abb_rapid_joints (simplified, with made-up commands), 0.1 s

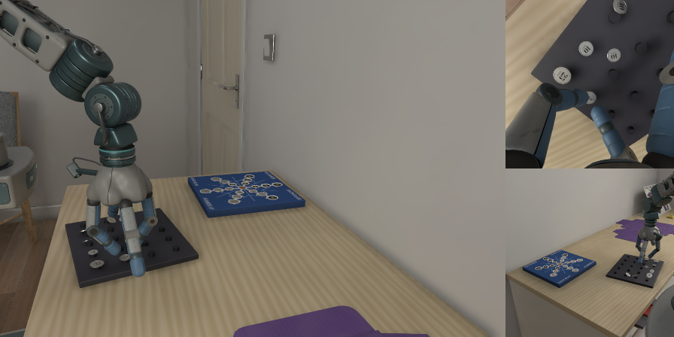R joints 100 -66 32 101 0 46 -40, 362 -393 49, 0 0 -100, 100 9 0, 13, tips 0 -16 158, 124 0 138, 0 16 158, -124 0 138. Torso joints 547. Base. Camera 321 -1077 403, 38 88 -29, 92 -39 3
MoveAbsJ [100.4,-65.7,32.4,101.1,0.0,46.5,-39.8], v10, fine, tool0;
g_MoveTo 12.6;
Set_thumb [0.0,-15.7,157.6];
Set_index [124.5,0.0,137.7];
Set_middle [0.0,15.9,157.5];
Set_ring [-124.1,0.0,138.1];
Set_torso [547.3];
Set_base [0.0,0.0,0.0];

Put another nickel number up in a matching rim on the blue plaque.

MoveAbsJ [100.3,-65.6,33.3,101.5,0.0,45.2,-39.4], v60, fine, tool0;
g_MoveTo 12.5;
Set_thumb [0.0,-15.6,157.6];
Set_index [124.4,0.0,137.8];
Set_middle [0.0,15.8,157.5];
Set_ring [-123.5,0.0,138.0];
Set_base [0.1,0.0,0.0];
